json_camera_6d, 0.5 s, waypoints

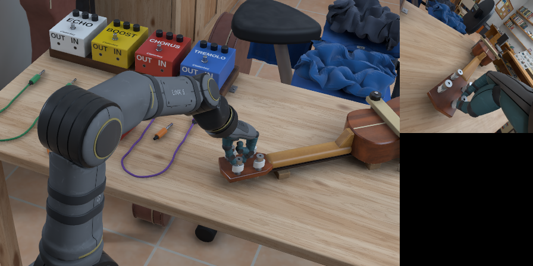R 73 52 1218, -7 78 63, 92 -18 34, 1, tips 13 32 104, 13 54 106, 6 37 53. Base. Camera 878, 5 -78 -63
{"arm": {"position": [0.073, 0.052, 1.218], "rotation": [-0.378, -0.603, 0.702, 0.923, -0.184, 0.338], "gripper": 0.001, "thumb": [0.013, 0.032, 0.104], "index": [0.013, 0.054, 0.106], "middle": [0.006, 0.037, 0.053]}, "base": [0.000, 0.000, 0.000]}

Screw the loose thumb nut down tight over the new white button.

{"arm": {"position": [0.075, 0.051, 1.220], "rotation": [0.707, -0.415, 0.573, 0.705, 0.473, -0.528], "gripper": 0.000, "thumb": [0.015, 0.039, 0.102], "index": [0.015, 0.042, 0.102], "middle": [0.006, 0.036, 0.054]}, "base": [0.000, 0.000, 0.000]}
